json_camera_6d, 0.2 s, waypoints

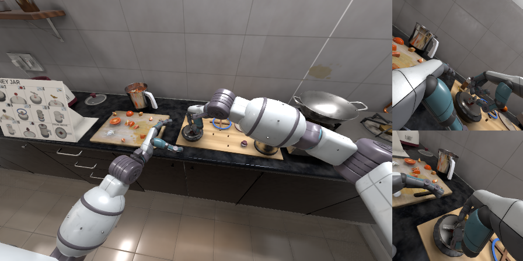R -18 -14 674, -17 69 70, -43 -69 58, 10, tips 24 37 133, 26 79 135, 9 54 92. L -101 20 633, 86 -9 50, 39 75 -53, 119, tips 21 26 145, 30 -143 146, 6 -143 147. Base. Head 10 47. Camera 546, 0 -68 -73
{"right": {"position": [-0.018, -0.014, 0.674], "rotation": [-0.887, 0.204, -0.414, -0.429, -0.694, 0.578], "gripper": 0.010, "thumb": [0.024, 0.037, 0.133], "index": [0.026, 0.079, 0.135], "middle": [0.009, 0.054, 0.092]}, "left": {"position": [-0.101, 0.020, 0.633], "rotation": [0.329, -0.652, -0.683, 0.391, 0.752, -0.530], "gripper": 0.119, "thumb": [0.021, 0.026, 0.145], "index": [0.030, -0.143, 0.146], "middle": [0.006, -0.143, 0.147]}, "base": [0.000, 0.000, 0.000], "head": [0.173, 0.818]}

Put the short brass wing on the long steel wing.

{"right": {"position": [-0.020, -0.040, 0.664], "rotation": [-0.888, 0.205, -0.413, -0.429, -0.694, 0.578], "gripper": 0.022, "thumb": [0.024, 0.027, 0.134], "index": [0.024, 0.089, 0.135], "middle": [0.009, 0.054, 0.092]}, "left": {"position": [-0.101, 0.020, 0.632], "rotation": [0.329, -0.652, -0.683, 0.391, 0.753, -0.530], "gripper": 0.119, "thumb": [0.021, 0.027, 0.145], "index": [0.030, -0.143, 0.146], "middle": [0.006, -0.143, 0.147]}, "base": [0.000, 0.000, 0.000], "head": [0.173, 0.817]}
